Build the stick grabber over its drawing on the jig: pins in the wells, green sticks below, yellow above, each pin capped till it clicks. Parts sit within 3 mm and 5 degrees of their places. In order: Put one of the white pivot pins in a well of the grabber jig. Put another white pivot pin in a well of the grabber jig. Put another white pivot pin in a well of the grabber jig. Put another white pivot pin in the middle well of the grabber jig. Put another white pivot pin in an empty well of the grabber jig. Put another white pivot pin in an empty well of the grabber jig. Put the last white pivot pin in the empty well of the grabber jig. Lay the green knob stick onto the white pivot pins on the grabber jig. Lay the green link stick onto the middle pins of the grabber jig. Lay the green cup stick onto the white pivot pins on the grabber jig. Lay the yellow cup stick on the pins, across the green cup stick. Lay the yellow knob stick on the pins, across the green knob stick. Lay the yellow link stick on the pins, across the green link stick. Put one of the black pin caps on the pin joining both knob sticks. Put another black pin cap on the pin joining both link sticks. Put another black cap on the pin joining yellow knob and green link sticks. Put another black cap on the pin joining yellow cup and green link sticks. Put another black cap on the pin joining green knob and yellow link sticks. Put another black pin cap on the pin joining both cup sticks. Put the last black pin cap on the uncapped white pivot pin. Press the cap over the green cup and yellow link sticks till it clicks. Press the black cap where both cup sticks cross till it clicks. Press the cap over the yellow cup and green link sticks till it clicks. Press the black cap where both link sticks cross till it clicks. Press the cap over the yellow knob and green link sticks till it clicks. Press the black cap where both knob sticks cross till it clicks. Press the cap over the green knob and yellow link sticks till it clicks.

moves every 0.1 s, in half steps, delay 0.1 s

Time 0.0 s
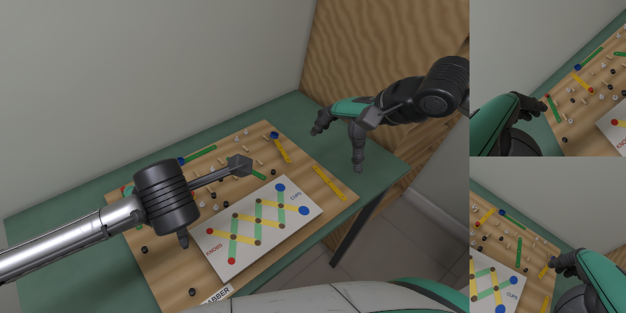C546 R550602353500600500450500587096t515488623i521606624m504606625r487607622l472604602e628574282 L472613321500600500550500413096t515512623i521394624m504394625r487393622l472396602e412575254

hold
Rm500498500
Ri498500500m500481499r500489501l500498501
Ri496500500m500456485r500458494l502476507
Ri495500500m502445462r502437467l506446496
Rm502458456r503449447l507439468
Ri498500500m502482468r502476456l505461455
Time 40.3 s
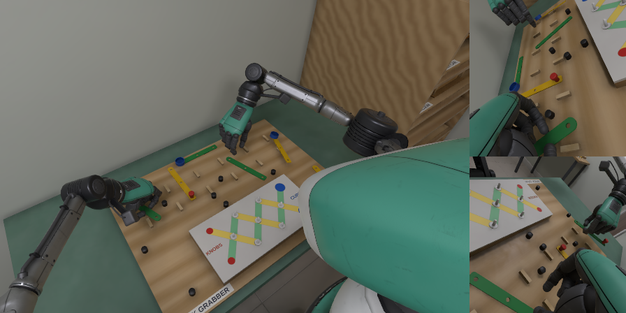C546 R503656405500600499444499417011t515528624i515565625m507544574r490540566l478539559e581616379 L444666356497600501449499414005t518468607i518440608m507457565r491459557l479460552e432607255

L568472488502434501500
L567474488500432500500m500499499r500499499l500499499
L566472490500430500500
L567472492502428501500
L567470492501428503500
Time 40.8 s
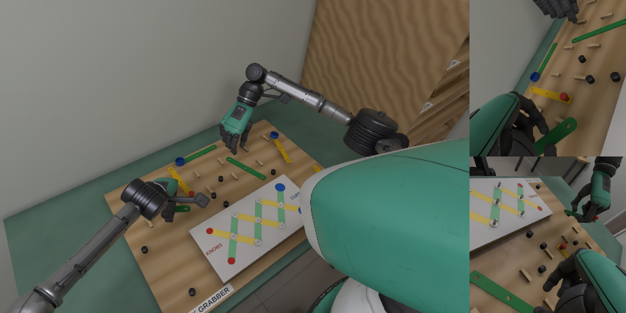C546 R503656405500600500444500417011t515528624i515565625m507544574r490540566l478539559e581616379 L464658352496600500514500401006t518468607i518440608m507455562r490458556l478459551e432598253

L565470491499426502500
L565472491499426502500
L568482490499428502500
L568492490497428503500
L568512490495426502500e559502613
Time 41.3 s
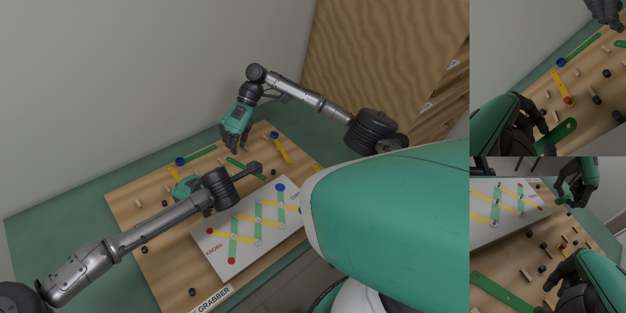C546 R503656405500600500444500417011t515528624i515565625m507544574r490540566l478539559e581616379 L480653350496600498567501426006t518468607i518440608m507455562r490458556l478459551e437595270

L568530490496426500500e572496610
L566548490496428500500e580488601
L564554489496432500500e584482587
L552546492497444501500e572484564
L536534494497460501500e550500541
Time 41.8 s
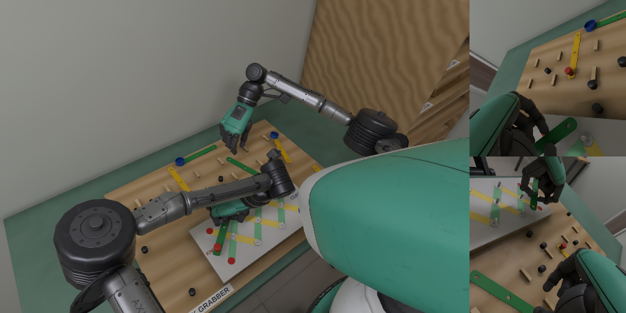C546 R503656406500600500444500417011t515528624i515565625m507544574r490540566l478539559e581616379 L498664348498600492599501484006t518468607i518440608m507455562r490458556l478459551e458593300

L518518495498478499500e522508519
L505508498
hold
hold
hold
Rt500498501i500504501
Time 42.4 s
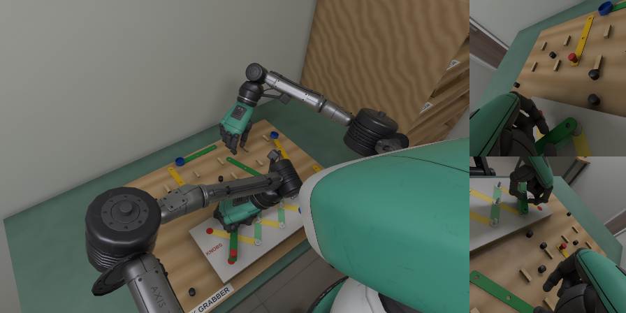C546 R503656405500600500444500417011t515528624i515565625m507544574r490540566l478539559e581616379 L500666347499600492600500494006t518468607i518440608m507455562r490458556l478459551e461594302

Rt499487503i499516503
Rt499473502i499530501
Rt500466498i500533497
Rt501472496i501524495
Ri501512497
hold
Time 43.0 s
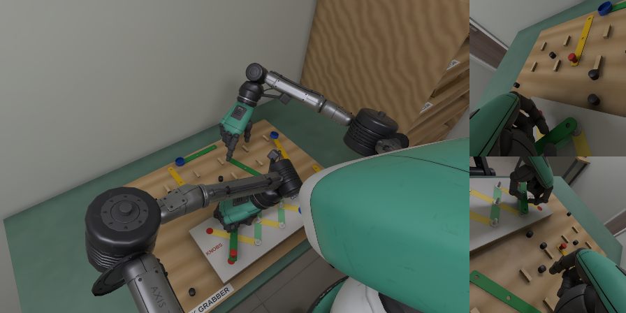C546 R503656406500600500444500417063t515494625i515601625m507544574r490540566l478539559e581616379 L500666347499600492600500494006t518468607i518440608m507455562r490458556l478459551e461594302

hold
hold
Rt500506502i500498501 L500502500504504500500
Rt500512502i500493502 L498506499509508500500t498496498r500499500
Rt500515501i500489502 L499510497
